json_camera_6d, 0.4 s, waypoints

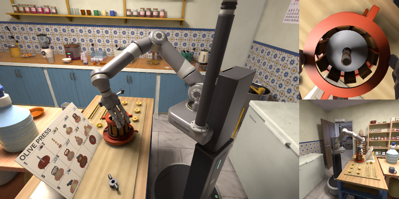R -207 102 962, 19 77 61, 59 41 -69, 139, tips 0 -85 176, 30 95 176, 0 77 178, -30 94 176. Base. Camera 758, 3 -87 -49
{"arm": {"position": [-0.207, 0.102, 0.962], "rotation": [0.785, -0.491, 0.377, 0.591, 0.410, -0.695], "gripper": 0.139, "thumb": [0.000, -0.085, 0.176], "index": [0.030, 0.095, 0.176], "middle": [0.000, 0.077, 0.178], "ring": [-0.030, 0.094, 0.176]}, "base": [0.000, 0.000, 0.000]}

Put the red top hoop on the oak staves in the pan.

{"arm": {"position": [-0.206, 0.116, 0.970], "rotation": [0.784, -0.492, 0.379, 0.591, 0.402, -0.699], "gripper": 0.124, "thumb": [0.000, -0.063, 0.181], "index": [0.030, 0.094, 0.176], "middle": [0.000, 0.041, 0.180], "ring": [-0.030, 0.094, 0.176]}, "base": [0.000, 0.000, 0.000]}
